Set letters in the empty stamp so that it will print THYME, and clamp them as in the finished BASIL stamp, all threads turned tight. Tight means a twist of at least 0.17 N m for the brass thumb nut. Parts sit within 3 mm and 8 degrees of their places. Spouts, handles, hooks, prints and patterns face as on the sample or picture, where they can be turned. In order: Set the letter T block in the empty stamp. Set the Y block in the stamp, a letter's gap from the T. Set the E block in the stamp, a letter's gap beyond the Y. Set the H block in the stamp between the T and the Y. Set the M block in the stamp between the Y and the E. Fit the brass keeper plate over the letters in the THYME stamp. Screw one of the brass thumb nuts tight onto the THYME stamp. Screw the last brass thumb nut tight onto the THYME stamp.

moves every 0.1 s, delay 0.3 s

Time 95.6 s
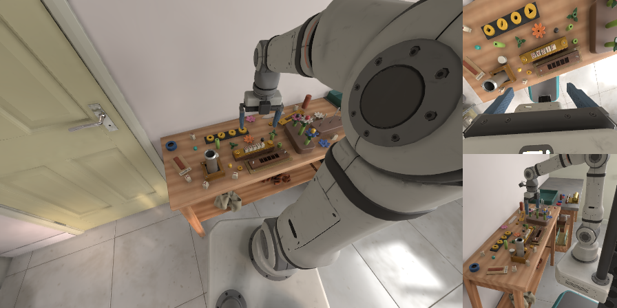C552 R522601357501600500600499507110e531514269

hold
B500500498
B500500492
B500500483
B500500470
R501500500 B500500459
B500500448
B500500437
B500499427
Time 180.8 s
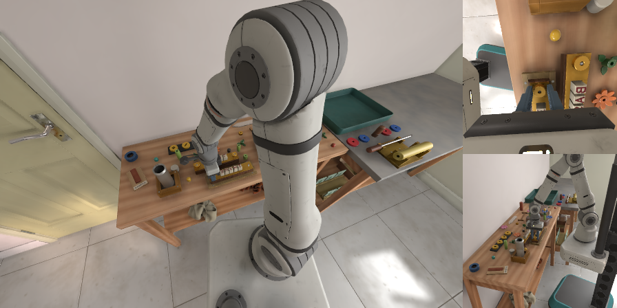C552 R476654335500600501454499589029e510520292

R500499500500444500500
R500499500500444500500
R500500500500448499485
R500500500500468500500
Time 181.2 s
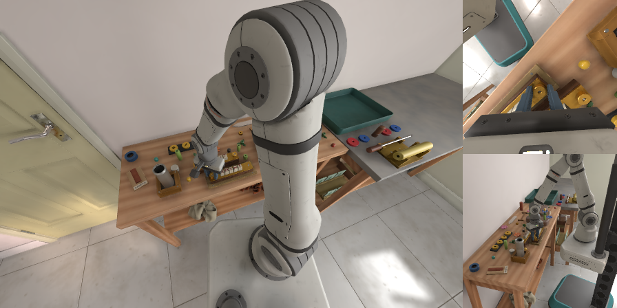C552 R476654335500600501403500525029e510520292

R500500500500494500500
R500500500500522500500
R500500500500542500500
R500500500500552500500
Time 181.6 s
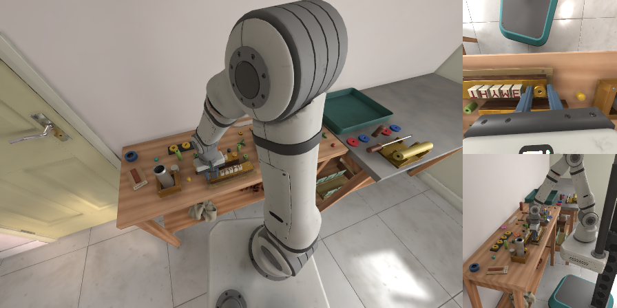C552 R476654335500600501410501457023e510520292

R500500500500556500500
R500500500500557501500
R500500500500556501500
R500500500500556501500
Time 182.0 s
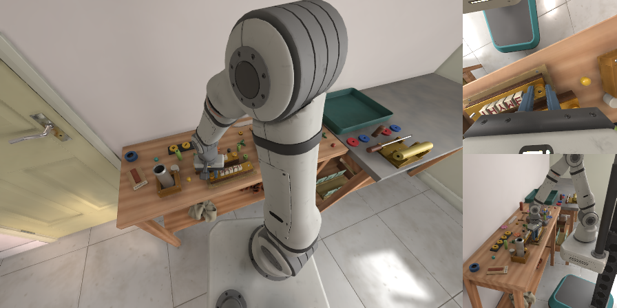C552 R476654335501600501400500507023e510520292

R500500500501557501500
R500500500501557501500
R500500500501556501500
R500500501500556500500
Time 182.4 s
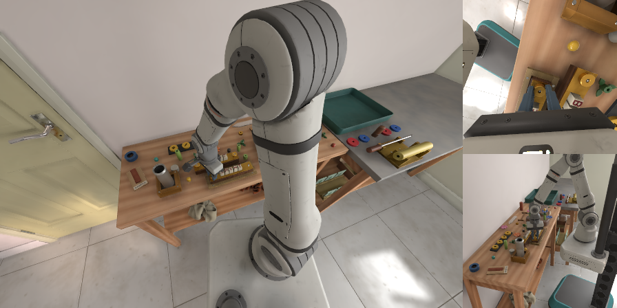C552 R476654335501600501439500579023e510520292

R500500501500556500500
R500500501501556500500
R500500500502557500500
R500500500501557500500
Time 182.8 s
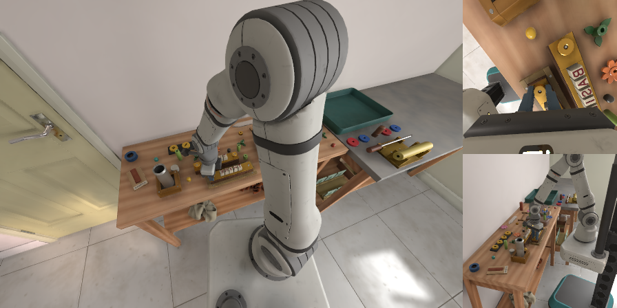C552 R476654335500600500518499598023e510520292

R500500500501556500500
R500500501501556500500
R500500501501556500500
R500500501501556499500
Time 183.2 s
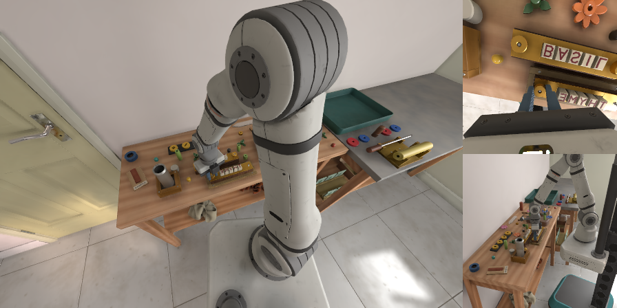C552 R476654335500600500585500553023e510520292

R500500500501557499500
R500500500500557500500
R500500500500556500500
R500500500500556500500
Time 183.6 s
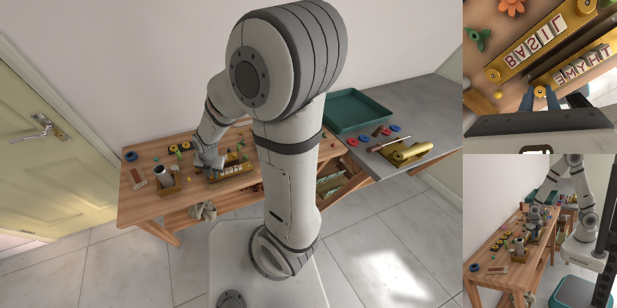C552 R476654335500600501596500473023e510520292

R501500500500557500500
R501500500500557500500
R500500500501556500500
R500500500501556500500
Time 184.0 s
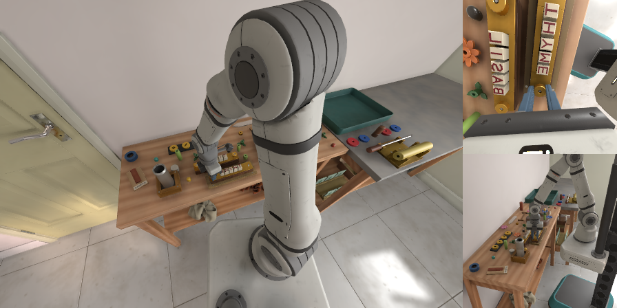C552 R476654335500600501544501410023e510520292

R500500500500553500500
R500500500500533500500
R500500500501512500500
hold
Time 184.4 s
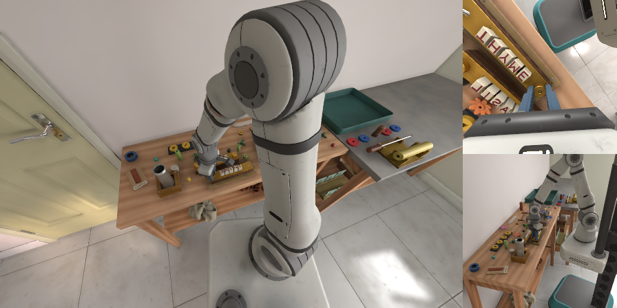C552 R476654335500600501463501407023e510520292

hold
R500500500500477500510
R500500500500454500507
R500500500500444500500
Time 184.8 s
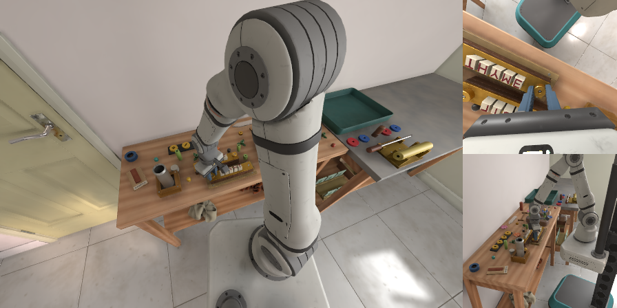C552 R476654335500600501437501422023e510520292

R500500500500443500500
R500500500500444500500
R500500500500444500500
R500500500500444500500
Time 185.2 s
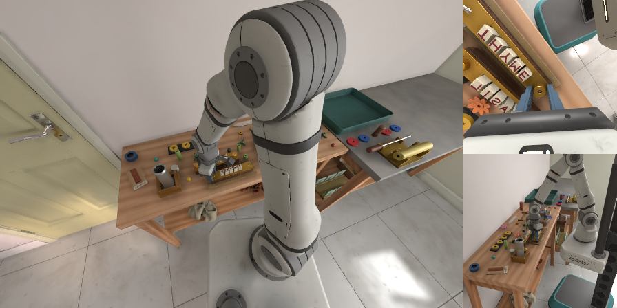C552 R476654335500600501486501401030e510520292

R500499500500443500500
R500499500500443499500
R500500500500444499500
R500500500500444500500
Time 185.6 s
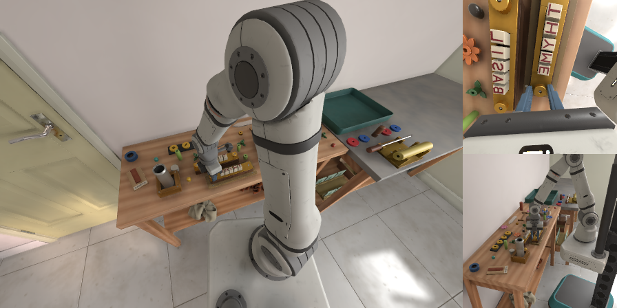C552 R476654335500600501572501430030e510520292

R501500500499444500500
R501500500500444499500
R500500500500443499500
R500500500500443500500
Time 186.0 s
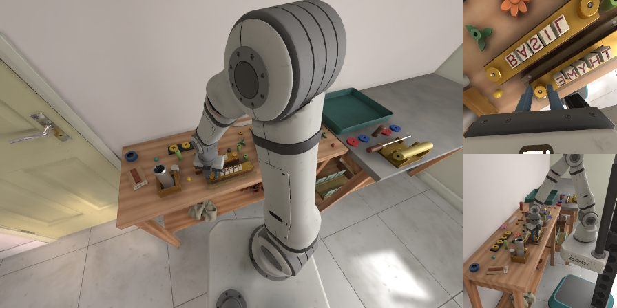C552 R476654335500600501600500496030e510520292

R500500500499444500500
R500500500500444500500
R500500500500444500500
R500499500500444499500
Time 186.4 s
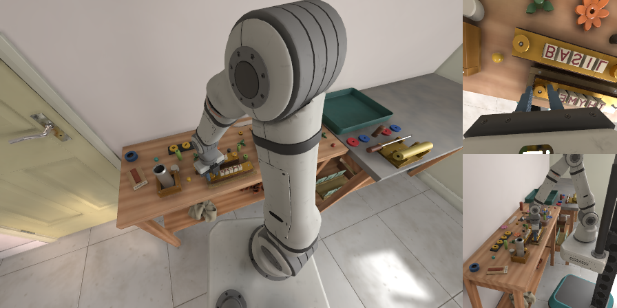C552 R476654335500600501570499572030e510520292

R500499500500443499500
R500500500500443500500
R500500500500444500500
R500500500500444499500
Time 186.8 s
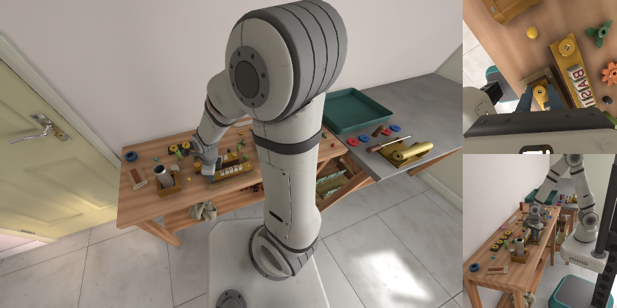C552 R476654335500600501483499599030e510520292

R500500500500444499500
R500500500500444500500
R500500500499443500500
R500500500500443500500
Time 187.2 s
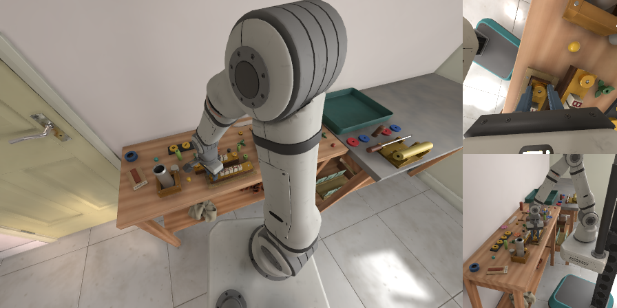C552 R476654335501600501422500562030e510520292

R500500500500448500485
R500499499500469500500
R500500500500494500500
R500500500500522500500
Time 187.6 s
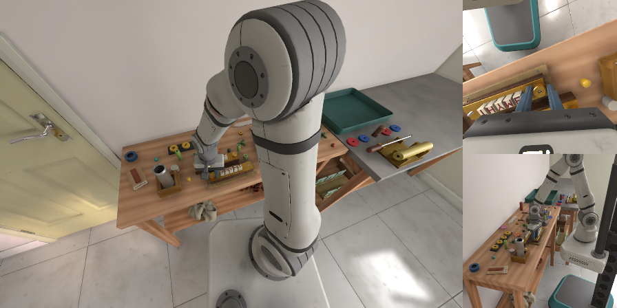C552 R476654335500600501404500474030e510520292

R500500500500542500500
R500500500500552500500
R500500500500556500500
R500500500500557500500
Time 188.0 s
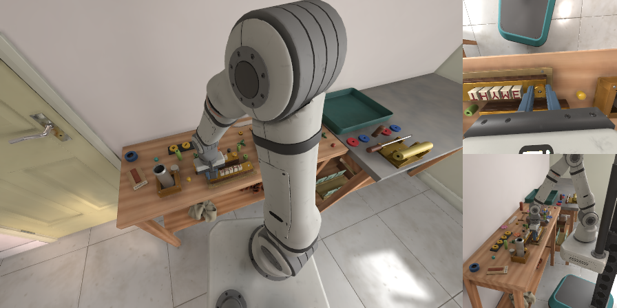C552 R476654335500600501405501470023e510520292

R500500500501556500500
R500500500501556500500
R500500500501556501500
R500500500501556501500
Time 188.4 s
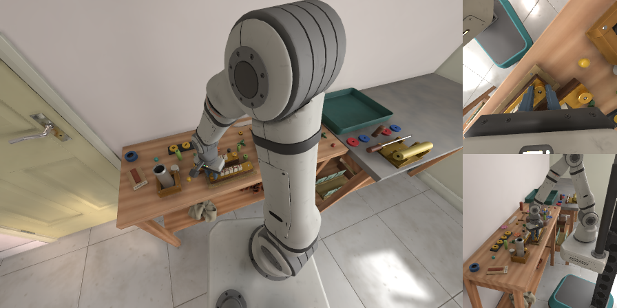C552 R476654335501600501418500557023e510520292

R500500500500556501500
R500500500500557501500
R500500500500557500500
R500500500501557500500
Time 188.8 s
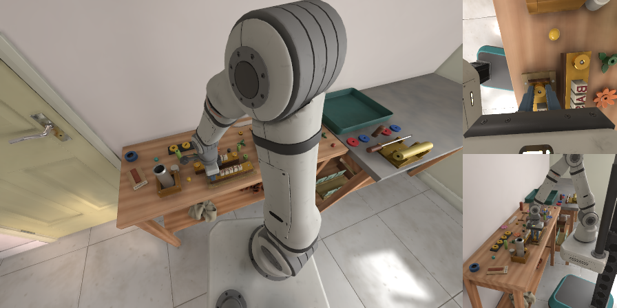C552 R476654335500600501486499599023e510520292

R500500500501556500500
R500500500501556500500
R500500501501556500500
R500500501501556500500
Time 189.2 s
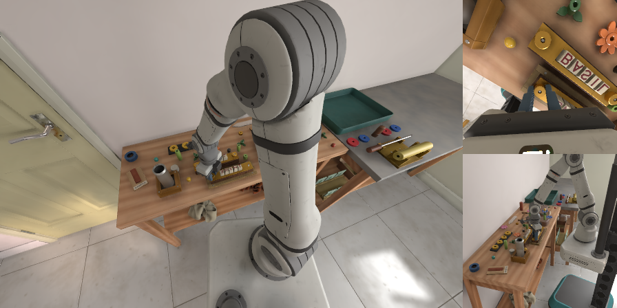C552 R476654335500600500556499583023e510520292

R500500501501557500500
R500500500501557500500
R500500500500556500500
R500500500500556500500
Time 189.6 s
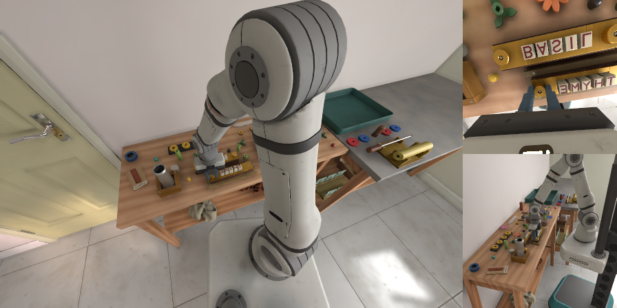C552 R476654335500600501600500504023e510520292

R500500500500556500500
R500500500500557500500
R500500500500557500500
R500500500500556500500
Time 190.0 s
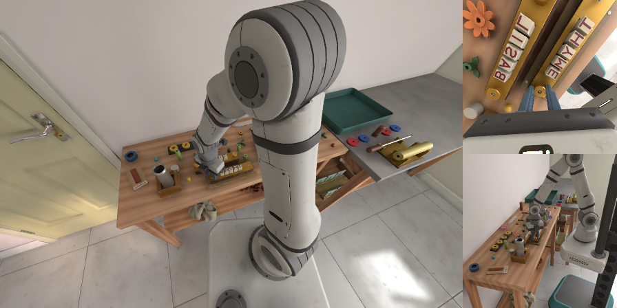C552 R476654335500600501577501436023e510520292

R500500500501556500500
R500500500501557500500
R500500500501553500500
R500500500500533500500
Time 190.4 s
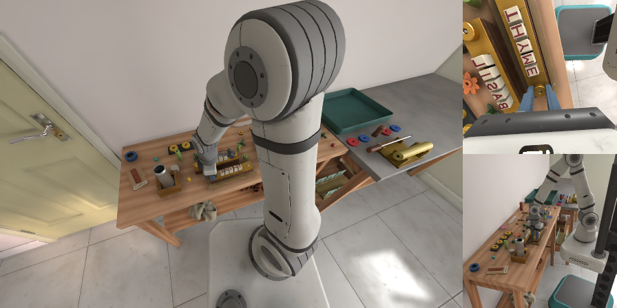C552 R476654335500600501504501400023e510520293

R500500500500512500500
hold
hold
R500500500501477500510
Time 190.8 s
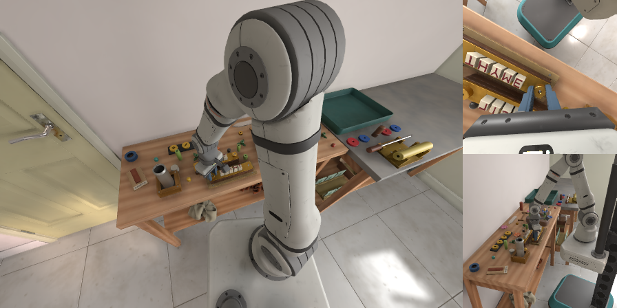C552 R476654335501600500437501422023e510520293

R500500500501453500507
R500500500500444500500
R500500500500444500500
R500500500500444500500
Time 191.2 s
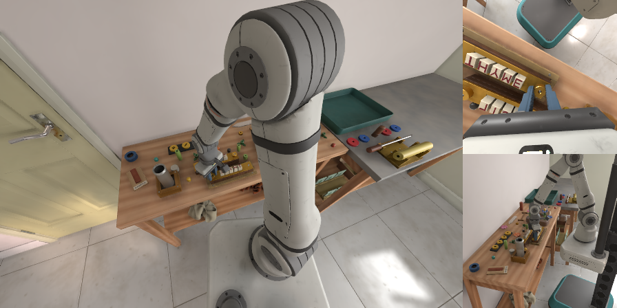C552 R476654335500600501447501415023e510520293

R500500500500443499500
R500500500500443499500
R500500500500444500500
R500499500500444500500
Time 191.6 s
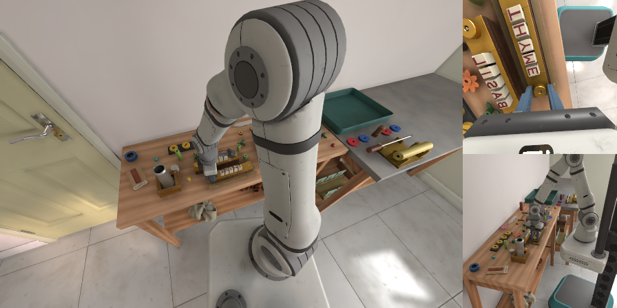C552 R476654335500600501527501404030e510520292

R500499500500444499500
R500500500500444499500
R500500500499443500500
R500500500499443500500
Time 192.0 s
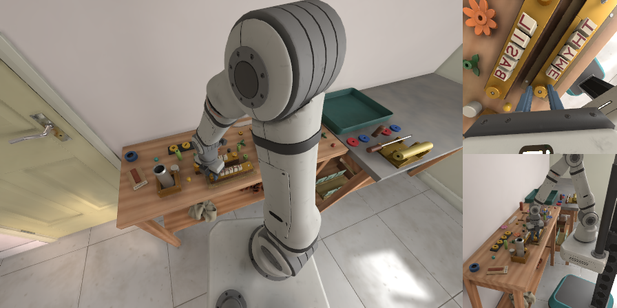C552 R476654335500600501590501456030e510520292

R500500500500444499500
R500500500500444499500
R500500500500444500500
R501500500500444500500
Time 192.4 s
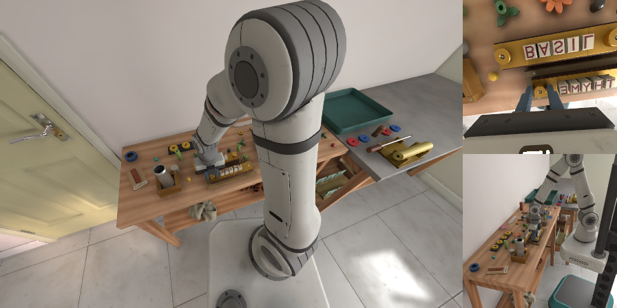C552 R476654335500600501593500537030e510520292

R501500500500443499500
R500499500500443499500
R499500500500444500500
R500500500500444500500
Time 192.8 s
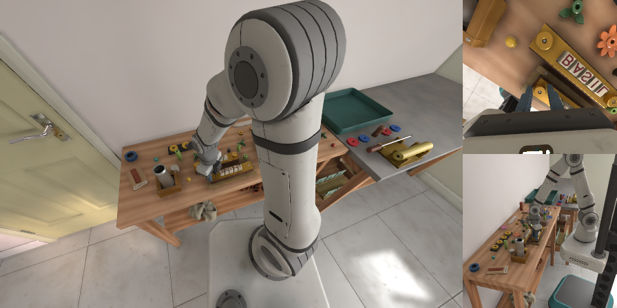C552 R476654335500600501535499594030e510520292

R501500500500444499500
R500500500500444499500
R500500500500443500500
R500500500499443500500
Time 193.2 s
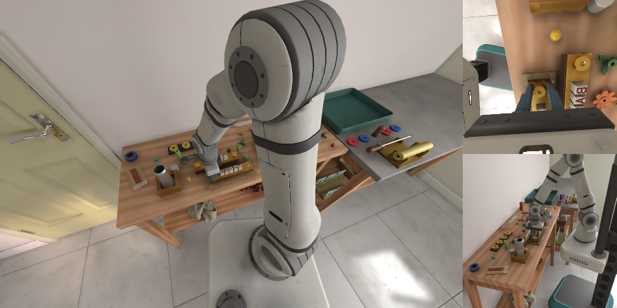C552 R476654335500600501454499589030e510520292

R500499500500444499500
R500499500500444499500
R500500500500448500484
R500500500500469500500
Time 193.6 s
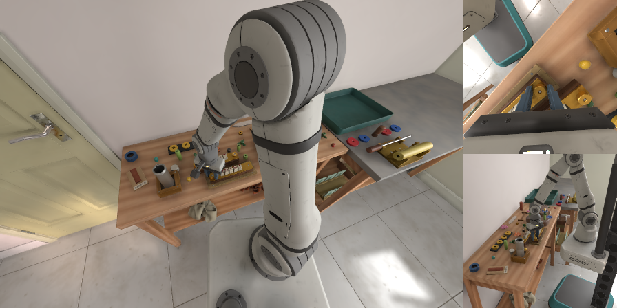C552 R476654335500600501403500525030e510520293

R500500500500494500500
R500500500500521500500
R500500500500542500500
R500500500500553501500
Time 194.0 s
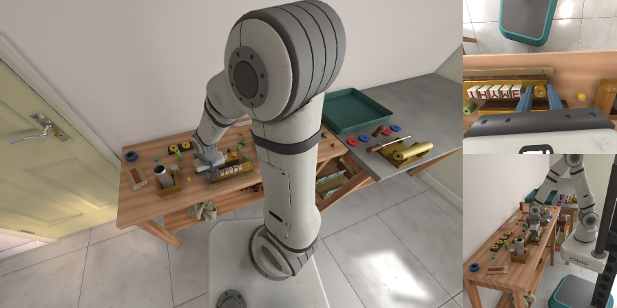C552 R476654335500600501409501458025e510520292

R500500500500556501500
R500500500500556501500
R500500500500556501500
R499500500501556501500
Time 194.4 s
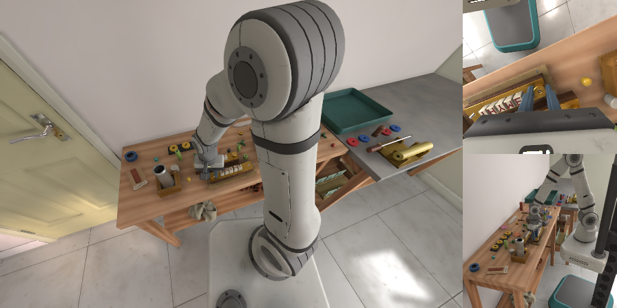C552 R476654335501600501400501508023e510520292

R499500500501557501500
R499500500501557501500
R500500500501557501500
R500500500500500500500
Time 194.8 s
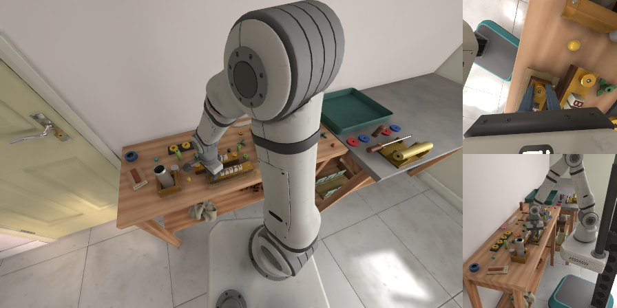C552 R476654335501600501439500579023e510520293

hold
hold
hold
hold
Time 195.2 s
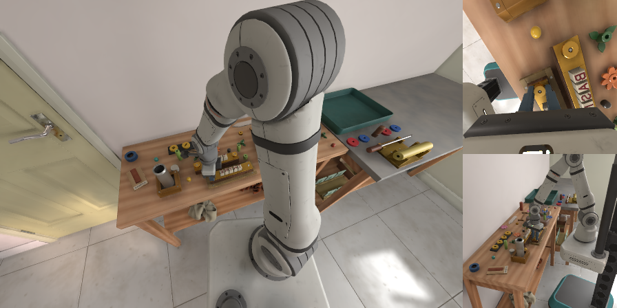C552 R476654335501600501478499598022e510520293

R500500500500500500500
R500500500500506500500
R500500501500512500500
R500500500500510500500
hold
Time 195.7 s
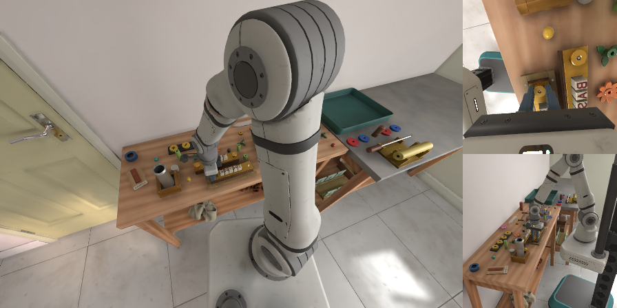C552 R476654335501600501477499597022e510520293

hold
R500500500500501500510
hold
hold
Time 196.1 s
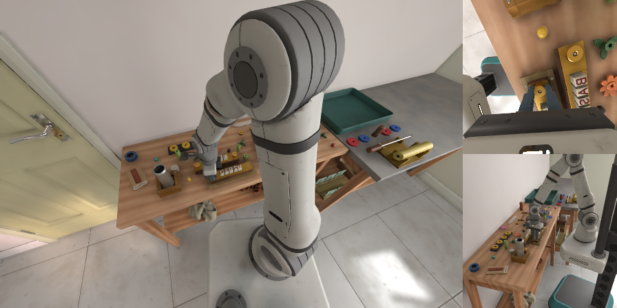C552 R476654335501600501487499599022e510520293

hold
R500498500
R500490500
R501482502500500500504
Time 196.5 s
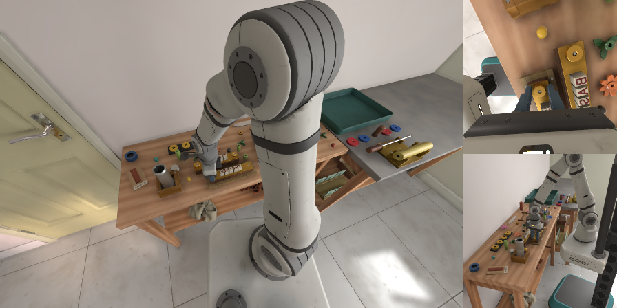C552 R476654335501600501487499599032e510520293

R505476511500497500500
R510476522500493500500
R515485535500489500500
R519495543500487500500
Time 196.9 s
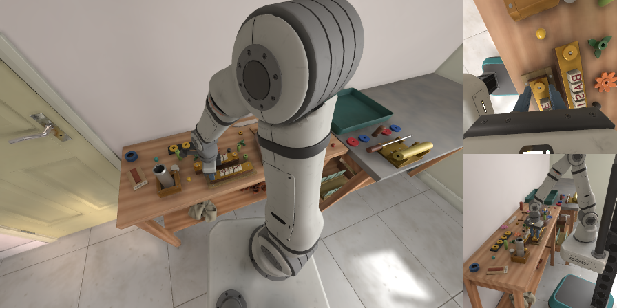C552 R476649336501600501487499599036e512519290

R521500547500486500500
R521500548500485500500
R521500547500485500500
R521501547500485500500
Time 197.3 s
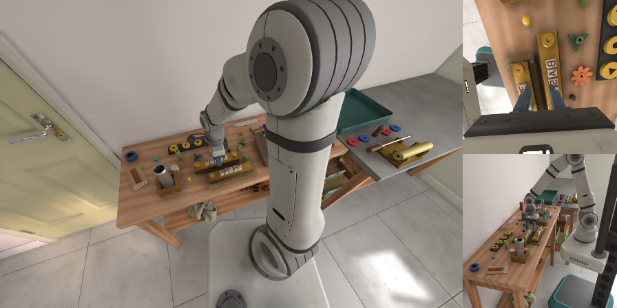C552 R483644351500600501471499596036e515519293

R522501547501485500500
R522500547501485499500
R521501547501485499500
R521503547500486500500
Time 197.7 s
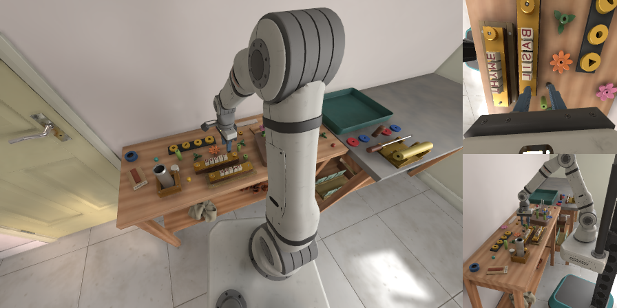C552 R492644372500600500450500587036e516523305

R521503547500486500500
R521504546501486500500
R518506542501487500500
R515510535501489500500
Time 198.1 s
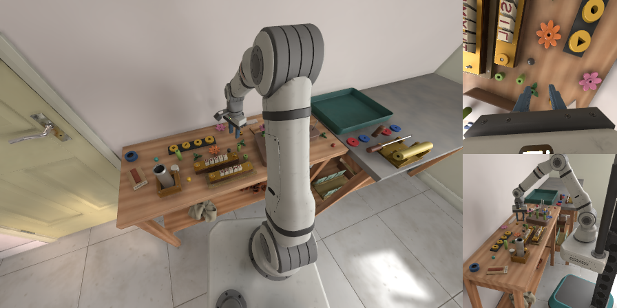C552 R502645392500600500433500574036e518530318

R509514520501493500500
R504517507
R500512501
R500507500
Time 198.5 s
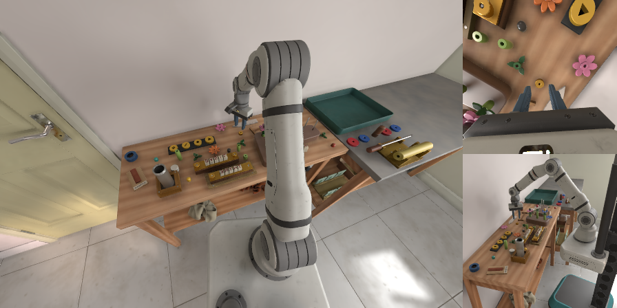C552 R509648408500600500420500560036e521538330

R500502499
hold
R500500500
hold
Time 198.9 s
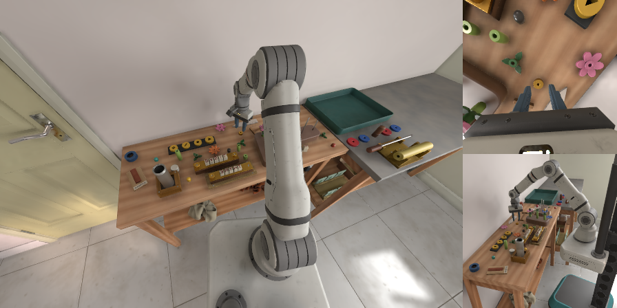C552 R509653409500600501420500560036e521541333

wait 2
R501505499
R502511499
R502515500
R501515500
R501513500
